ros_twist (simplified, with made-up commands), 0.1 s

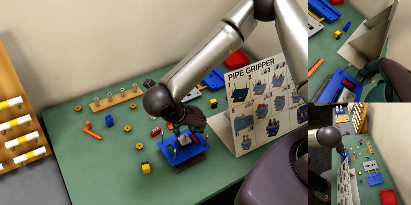R 400 31 128, 1 0 -100, -17 -98 0, 45, tips 15 17 125, 24 76 126, 6 76 125, -10 40 66, -21 39 60. Camera 64 433 807, 53 -43 -73, -63 -78 0

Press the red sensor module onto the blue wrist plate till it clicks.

twist: {linear: {x: 0.000, y: 0.000, z: 0.000}, angular: {x: 0.00, y: 0.00, z: 0.00}}
gripper: {position: 0.045}
thumb: {thumb_x: 0.000, thumb_y: 0.000, thumb_z: 0.000}
index: {index_x: 0.000, index_y: 0.000, index_z: 0.000}
middle: {middle_x: 0.000, middle_y: 0.000, middle_z: 0.000}
ring: {ring_x: 0.000, ring_y: 0.000, ring_z: 0.000}
little: {little_x: 0.000, little_y: 0.000, little_z: 0.000}
